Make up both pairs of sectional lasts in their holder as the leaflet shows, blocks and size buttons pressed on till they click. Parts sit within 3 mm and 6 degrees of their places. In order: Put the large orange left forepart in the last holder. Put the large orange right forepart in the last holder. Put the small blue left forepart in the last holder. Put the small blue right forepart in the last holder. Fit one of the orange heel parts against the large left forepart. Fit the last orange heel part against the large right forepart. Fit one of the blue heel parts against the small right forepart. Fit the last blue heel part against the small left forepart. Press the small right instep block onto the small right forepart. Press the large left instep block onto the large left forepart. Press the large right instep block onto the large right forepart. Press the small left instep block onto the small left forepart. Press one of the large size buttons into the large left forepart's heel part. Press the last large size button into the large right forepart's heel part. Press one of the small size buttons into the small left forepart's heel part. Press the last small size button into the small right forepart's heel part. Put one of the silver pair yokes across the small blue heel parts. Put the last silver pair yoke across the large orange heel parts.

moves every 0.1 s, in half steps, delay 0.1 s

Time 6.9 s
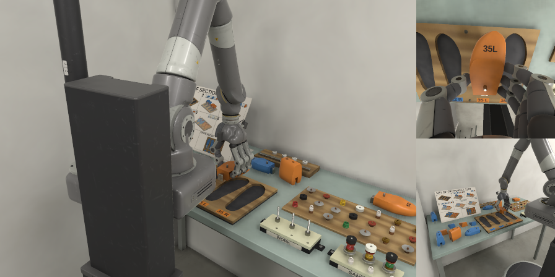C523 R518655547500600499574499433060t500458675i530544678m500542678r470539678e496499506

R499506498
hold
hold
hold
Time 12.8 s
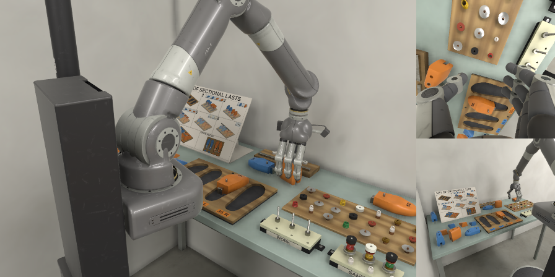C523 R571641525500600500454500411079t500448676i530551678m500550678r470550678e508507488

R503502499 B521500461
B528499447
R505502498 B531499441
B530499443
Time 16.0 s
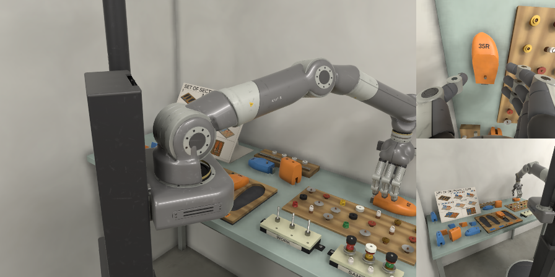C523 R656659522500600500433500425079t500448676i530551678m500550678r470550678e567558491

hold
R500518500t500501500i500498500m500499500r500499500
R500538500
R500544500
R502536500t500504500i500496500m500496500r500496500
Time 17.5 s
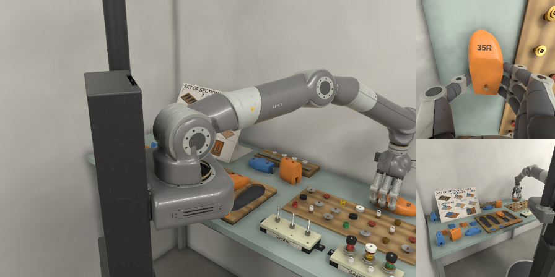C523 R656670522500600500433500425060t500458675i530542678m500542678r470540677e569565491

R490442500
R467420502500492500500
R442414505500482500500e461386503
R421426509500472500500e450380497
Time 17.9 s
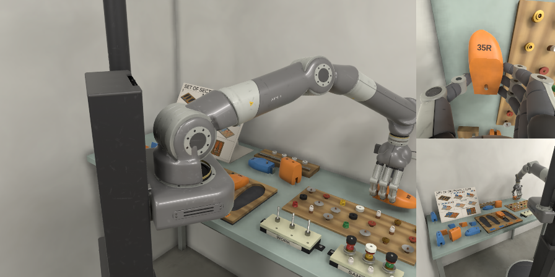C523 R651657522500600500437500423060t500458675i530542678m500542678r470540677e563547492

R405444508500464502500
R393460508498458502500
R384470510498454502500
R378480511500454502500
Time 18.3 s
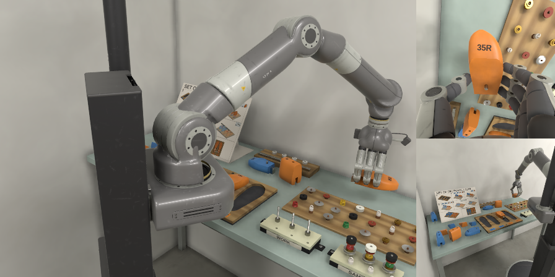C523 R629646524501600500461501408060t500458675i530542678m500542678r470540677e549523490

R378488511500454502500
R378494511498452502500
R378496511498452502500
R378498511500452502500
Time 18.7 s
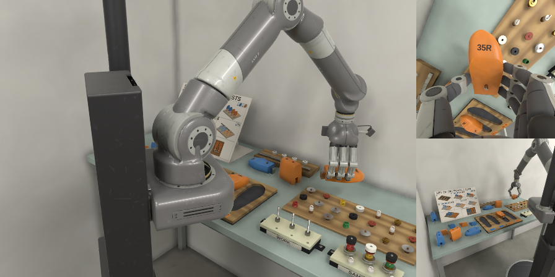C523 R602644527501600500498500400060t500458675i530542678m500542678r470540677e536509487

R380498510500452500500
R378500509500454500500e454462483
R378500511500454502500
R380504512500452502500
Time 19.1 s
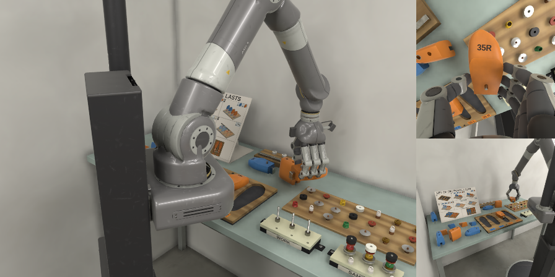C523 R574644529501600501534500406060t500458675i530542678m500542678r470540677e525500484

R380508512500454502500
R380516510500454500500
R382524510500454500500
R405532508500466502500
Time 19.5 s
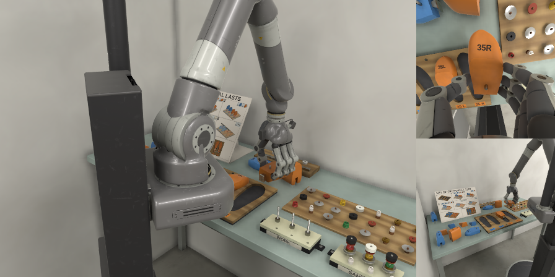C523 R547648531501600501566500425060t500458675i530542678m500542678r470540677e515497485

R440538505500482502500
R469536502
R488524500
R498510500500500500500
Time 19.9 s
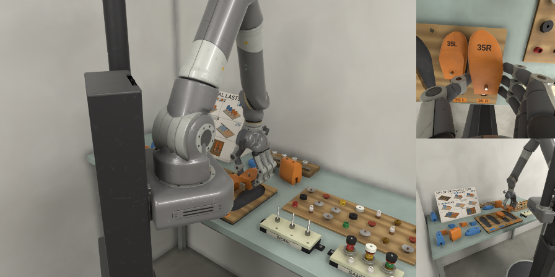C523 R535655533500600500575500433060t500458675i530542678m500542678r470540677e515499490

R500502500
hold
hold
hold
R500522500
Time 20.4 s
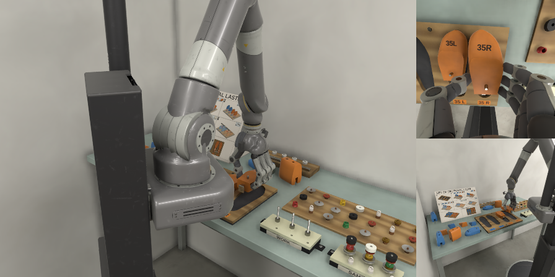C523 R535656533500600500575500434060t500458675i530542678m500542678r470540677e515500491

R500544500500502500500
R500546500
R500534500
R500522500
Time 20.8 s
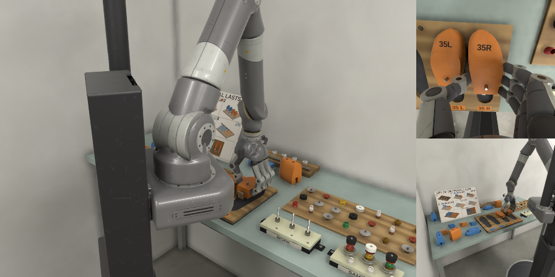C523 R535665533500600500574500433060t500458675i530542678m500542678r470540677e519506498

R500514500500500500500t500535489i500478496m500479496r500481497
R500510500t500512498i500492499m500493499r500494499
R500506500t500500499i500499500m500499500r500499500
R500502500t500501500i500499500m500499500r500499500
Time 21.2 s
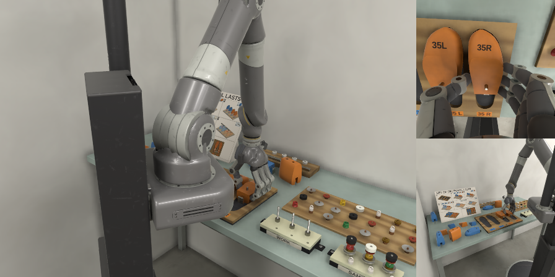C523 R535668533500600499574500433061t500457675i530542678m500542678r470540678e520508500

Rt500502500i500499500m500499500
Rt500504500i500498500m500498500
Rt500510499i500495499m500495499r500496499
hold
R500500498t500503500i500498500m500498500r500499500
R500494500t500498500i500501500m500501500r500501500
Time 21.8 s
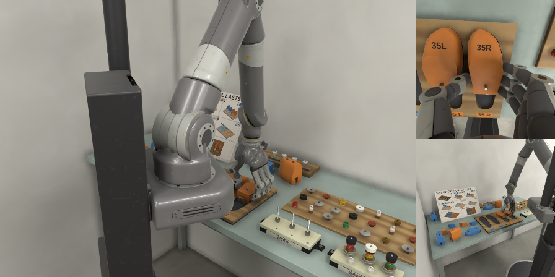C523 R535668533500600500574500433063t500456675i530543678m500542678r470540678e520508500

R502468502t500497500i500503500m500503500r500503500
R504440511500496500500t500499500i500501500m500501500r500501500e488466457
R513428537500472500500t500496500i500504500m500504500r500505500
R526432566500448500500t500488500i500511500m500511500r500513500
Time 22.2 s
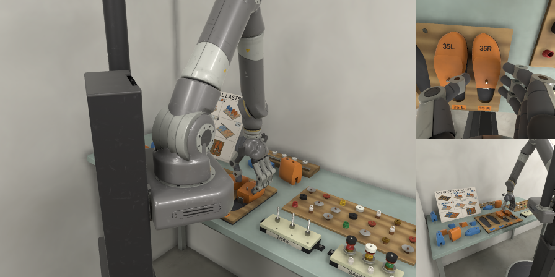C523 R537657537500600500580500440067t500454675i530545678m500545678r470543678e518502493

R534458586500432500500t500487500i500512500m500512500r500514500
R535484592500426502500
R537496595500424502500
R537500593500424500500
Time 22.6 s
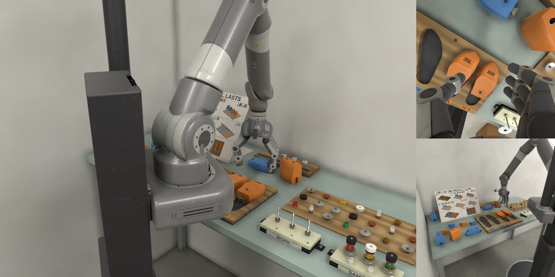C523 R545651557500600500600500491090t500442676i530556678m500556678r470556678e525507495

R535504592500424500500
R535504592502424500500
R535508592502424500500
R534514588502428498500
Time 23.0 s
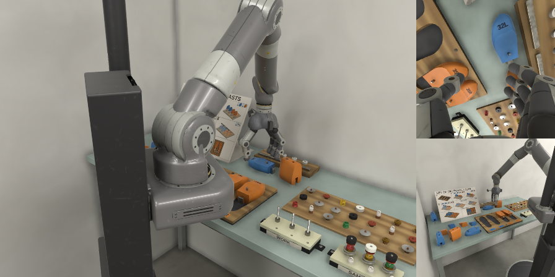C523 R553652577499600499588501548091t500441675i530557678m500556678r470556678e534521504

R527524572502444498500
R519532550502462498500
R509528526502482500500
R502518509
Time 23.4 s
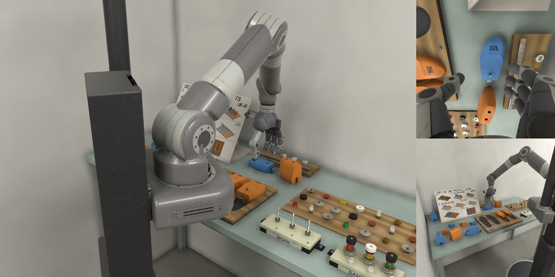C523 R557658589499600499569501573091t500441675i530557678m500556678r470556678e538533511

R500508500502500498500
hold
hold
hold
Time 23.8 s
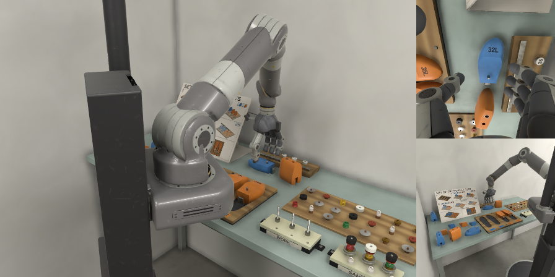C523 R557659590500600500568500573091t500441675i530557678m500556678r470556678e538533511

hold
R501502506t500506500i500495500m500495500r500494500
R502506513
R500520510i500495500m500495500
R500534502t500504500i500498500
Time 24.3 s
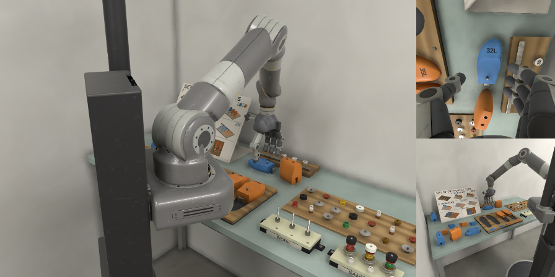C523 R557660591500600500569500573083t500446675i530553678m500552678r470552678e538535513

R500540500t500513499i500493500m500493500r500493500
R500534500t500501500i500498500m500499500r500499500
R500528500500500500500
R500518500t500503501i500496500m500496500r500496500
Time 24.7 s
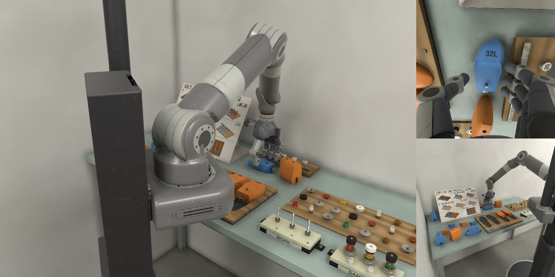C523 R557669591500600500569500573073t500452675i530549678m500548678r470548678e539540515

R502510500t500512500i500488500m500488500r500488500
Rt500512500i500488500m500488500
R502500500t500511500i500501500m500488500r500488500
Rt500510498i500496499m500497499r500497499
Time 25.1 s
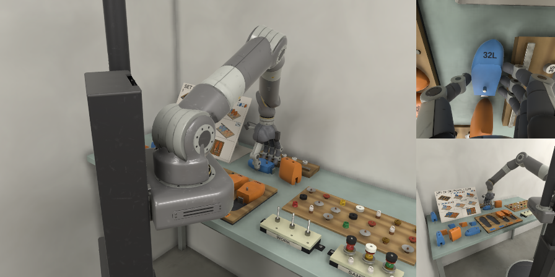C523 R558671592500600500569500573059t500458676i530541678m500540678r470539678e539541515

Rt500527492i500486497m500488497r500491498
Rt500542483i500477495m500478494r500482495
Rt500542482i500477495m500476494r500479495
Rt500544481i500472494m500472493r500475494
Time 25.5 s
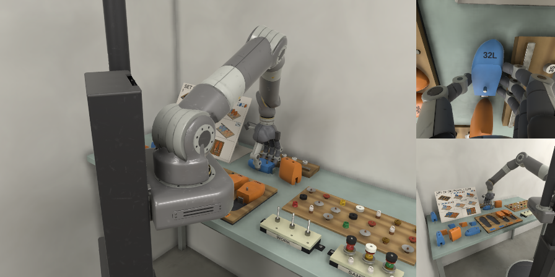C523 R558671592500600500569500573055t500462675i530542678m500540678r470538678e540541515

R500494500
R498468500e500482490
R492438499500502500500e495462483
R472410497500514500500e477440479
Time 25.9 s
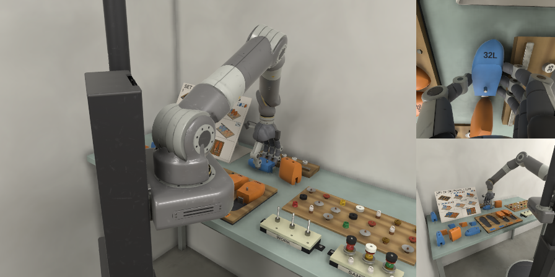C523 R558666592500600500569500573055t500462675i530541678m500540678r470537678e539537513

R448398494500526500500
R418410491500544500500
R397434486498560502500
R385458486498568502500
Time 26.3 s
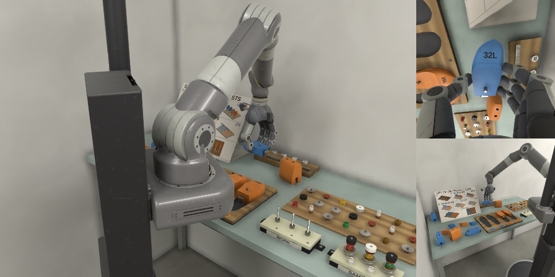C523 R544647590500600501586500552055t500462675i530541678m500540678r470537678e527520509

R378474487500572500500
R377486485500574500500
R377496485500574500500
R377504485500574502500
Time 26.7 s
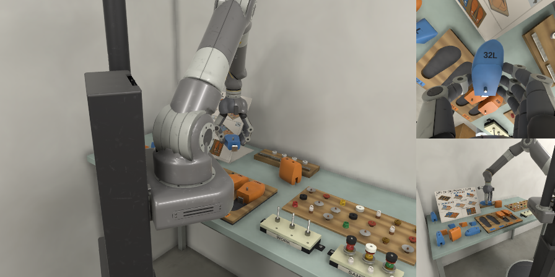C523 R517642587500600501600500498055t500462675i530541678m500540678r470537678e509511509

R377512485500572502500e431488509
R381526485500570500500e432498516
R390540487500566500500
R422552491500544500500
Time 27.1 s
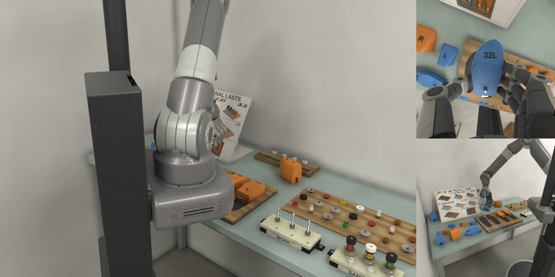C523 R489646584500600500584500446055t500462675i530541678m500540678r470537678e494510512

R458552494500520500500
R487540495
R496522499
hold
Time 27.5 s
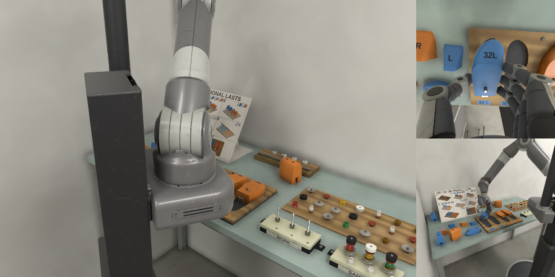C523 R481657583500600500575500434055t500462675i530541678m500540678r470537678e490514517

hold
R502498498
hold
R500498500500502500500
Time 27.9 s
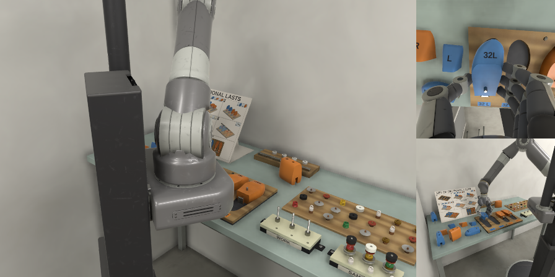C523 R481657583500600500575500434055t500462675i530541678m500540678r470537678e490514517

hold
hold
hold
R502522498500502498500
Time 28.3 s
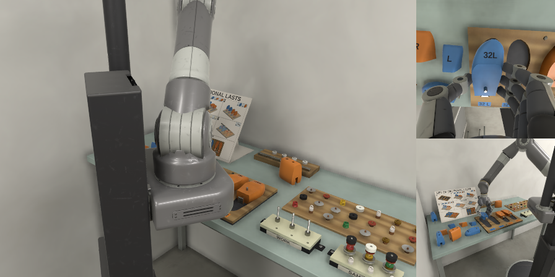C523 R481657583500600500575500433055t500462675i530541678m500540678r470537678e490514517

R503546496501504496500
R502546498
R500534500
R502522498
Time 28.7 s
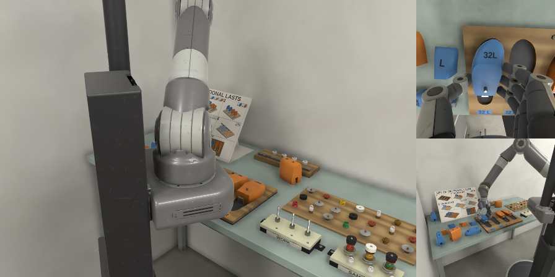C523 R481667582502600500573499432055t500462675i530541678m500540678r470537678e488520522

R502516500t500534489i500479496m500478495r500481496
R500510500500502500500t500512498i500493499m500493499r500493499
R500506500t500500499i500499500m500499500r500499500
Rt500501500i500499500m500499500r500499500
